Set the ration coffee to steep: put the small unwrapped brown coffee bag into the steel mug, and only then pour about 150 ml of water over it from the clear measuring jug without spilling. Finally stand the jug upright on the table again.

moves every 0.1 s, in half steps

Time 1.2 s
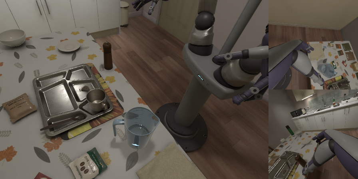C547 R517574465437562452441503581106t516488636i528615637m505616638r482616634 L570567327420560498456444570106t517512636i528385637m505384638r482384634

hold
Lm500501500
Lm500519500r501510502
Lm500542495r504541499
Lm500565476r506569479
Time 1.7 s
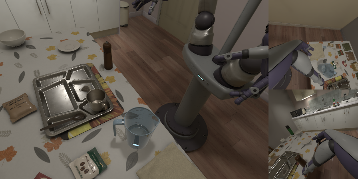C547 R517574465437562452441503581106t516488636i528615637m505616638r482616634 L570567327420560498456444570096t517512636i528385637m505414636r485410636

Li500501500m500560461r505569459
Lr503542463
hold
Lm500503494r500505490
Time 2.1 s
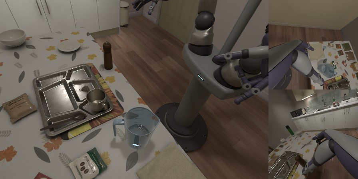C547 R517574465437562452441503581106t516488636i528615637m506616638r482616634 L570567327420560498456444570071t517512636i528386637m505463600r489466597

Lr500503491
hold
L493500495496502499500
L486498489492506500500r500501499
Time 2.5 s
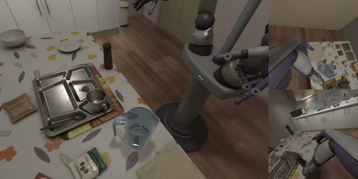C547 R517574465437562452441503581106t516488636i528615637m506616638r482616634 L569567326420560498456445571071t517512636i528386637m505463599r489469588

L474498481485510499500
L464498474479512498500
L451496471475516497500
L441494469471522496500
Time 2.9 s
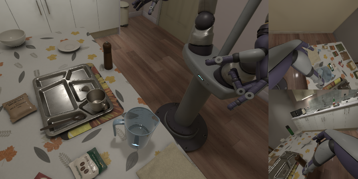C547 R517574465437562452441503581106t516488636i528615637m505616638r482616634 L560567320421562497464459584071t517512636i528386637m506463599r489469588

L427492470464526495500
L415492472458530496500
L400492477455534497500
L389492485453540497500
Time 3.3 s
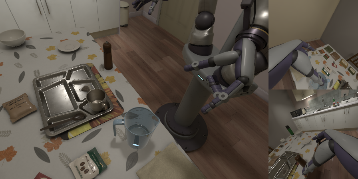C547 R517574465437562452441502581106t516488636i528615637m505616638r482616634 L544565315423564497482484597071t517512636i528386637m506463599r489469588

L378494500450544496500
L368498514448550496500
L362502532446554494500
L361510550444556495500
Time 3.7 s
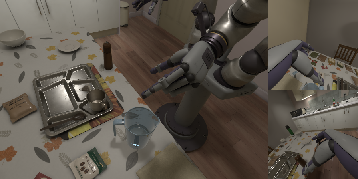C547 R517574465437562452441502581106t516488636i528615637m506616638r482616634 L516566317426567501519521596071t517512636i528386637m505463599r489469588

L357520569444560493500
L362528585443562491500
L369540599443562491500
L383550609445562491500
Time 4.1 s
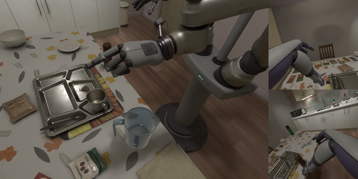C547 R517574465437562452441502581106t516488636i528615637m505616638r482616634 L484574338433574505564554555071t517512636i528386637m506463599r489469588

L391560618444564487500
L406568621444562487500
L418576622444560487500
L433578615446556486500
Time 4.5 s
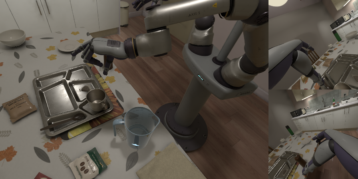C547 R517574465437562452441502581106t516488636i528615637m505616638r482616634 L466591363444583501583556497071t517512636i528386637m506463599r489469588

L446578607450552485500
L456580598452548485500
L467580588455544487500
L474574576457538488500
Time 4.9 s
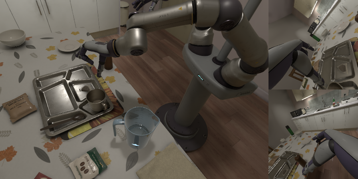C547 R517574465437562452441502581106t516488636i528615637m505616638r482616634 L458608382453587489579537451071t517512636i528386637m506463599r489469588

L483566567461534489500
L487560556465530491500
L490550543470524494500
L493542536475520495500
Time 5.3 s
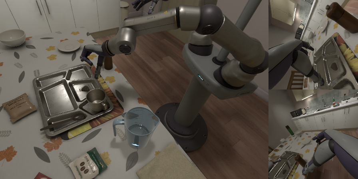C547 R517574465437562452441503581106t516488636i528615637m506616638r482616634 L455621393455586477568517429071t517512636i528386637m506463599r489469588

L497530525481514496500
L497520515487508496500
L498510509494504499500
hold
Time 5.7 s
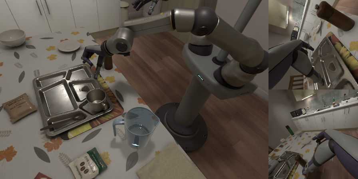C547 R517574465437562452441503581106t516488636i528615637m506616638r482616634 L454624396455585473564509424071t517512636i528386637m506463599r489469588

hold
hold
L498510498t500497501i499507501
L495520495t500491501i499512501
L492526491t500489501i499514501
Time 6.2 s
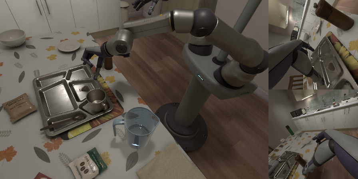C547 R517574465437562452441503581106t516488636i528615637m505616638r482616634 L454627395455585473564509424064t517509637i528393638m506463599r489469588

L492528489t500488500i499512500
L492532489t500489500i499511500
L492534491t500489500i499511500
L490530492t500488500i499511500
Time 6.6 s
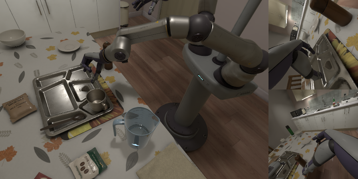C547 R517574465437562452441503581106t516488636i528615637m505616638r482616634 L452633393455585473564509424042t517494637i526408638m506463599r489469588

L490530492t500489500i499511500
L492528491t500490500i500506500
L492530491t500490500i500506500
L493528493t500493499i499511498m500501498r500500498
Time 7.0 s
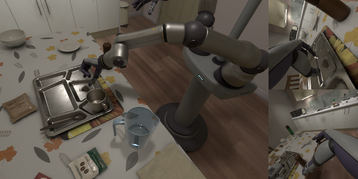C547 R517574465437562452441503581106t516488636i528615637m506616638r482616634 L450639391455585473564509424024t517481637i525418639m505463599r489469588

L495526495t500502500i500503500m500501500r500499500
L495524497t500499500m500500501r500500501
L495524497m500499501r500500501
L495524497t500497500
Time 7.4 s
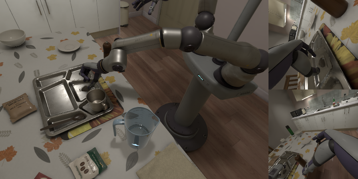C547 R517574465437562452441503581106t516488636i528615637m505616638r482616634 L449645391455585473564509424020t517479637i525421638m505464599r489469588

L495522497
L498518498
L498510498
L498506500
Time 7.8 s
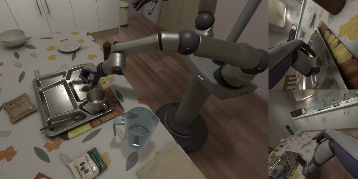C547 R517574465437562452441503581106t516488636i528615637m506616638r482616634 L449649390455585473564510424019t517478637i525421638m505463599r489469588

hold
hold
hold
L500502500
L500506500
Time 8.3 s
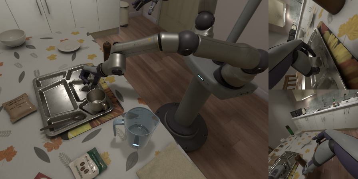C547 R517574465437562452441503581106t516488636i528615637m506616638r482616634 L449650390455585473564509424019t517478637i525421638m506463599r489469588

L500508500
L500508500
L500510500
L500510500
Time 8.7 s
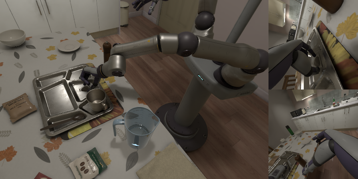C547 R517574465437562452441503581106t516488636i528615637m505616638r482616634 L449651390455585473564510424019t517478637i525421638m505463599r489469588

L500510500
L500510500
L500500500
hold
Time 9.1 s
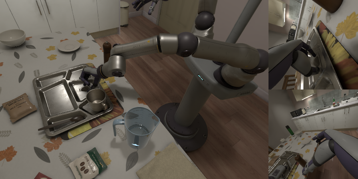C547 R517574465437562452441503581106t516488636i528615637m506616638r482616634 L448652390455585473564509424018t516477637i525421638m506463599r489469588

hold
L500500500
hold
Li500499499
Lt500496500i499506500
L500502500t500495500i499505500
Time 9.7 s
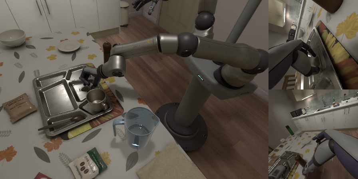C547 R517574465437562452441503581106t516488636i528615637m505616638r482616634 L449652390455585473564510424018t516477637i525421638m505463599r489469588

hold
L498504498t500495500i499506500
Li499506500
Lt501495500i500507500
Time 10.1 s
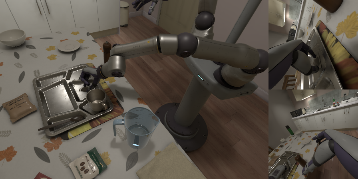C547 R517574465437562452441503581106t516488636i528615637m506616638r482616634 L448652390455585473564510424011t515473637i524427639m505463599r489469588

Lt501494500i499508499
Lt501494500i499509499
Lt501494500i499509499
Lt501493499i500503499
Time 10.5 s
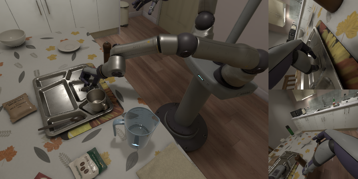C547 R517574465437562452441503581106t516488636i528615637m506616638r482616634 L448652390455585473564510424006t516470638i524432639m506463599r489469588

Lt501492499
L500506500t501492499
L500504500
Lt501493498i499507498
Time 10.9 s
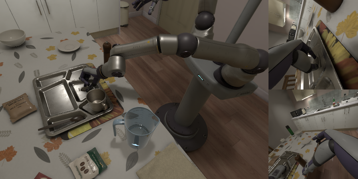C547 R517574465437562452441503581106t516488636i528615637m505616638r482616634 L448652390455585473564510424002t516466638i524431639m505463599r489469588

Lt503478492i498523491m500502496r500501496
L500504500t505464484i497537481m500502495r500502495
L500504500t506461480i497538477m500502495r500502495
Lt505466482i498531480m500502495r500501495
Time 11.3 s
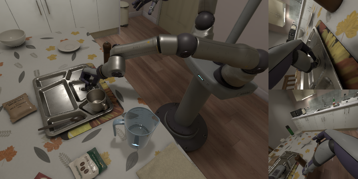C547 R517574465437562452441503581106t516488636i528615637m505616638r482616634 L448652390455585473564510424000t516458635i523442635m506463596r489471584

L500504500m500502495r500501495
Lt504466483m500502495r500501495
Li497533479m500502495r500501495
Lt505464481i497533479m500502495r500501495
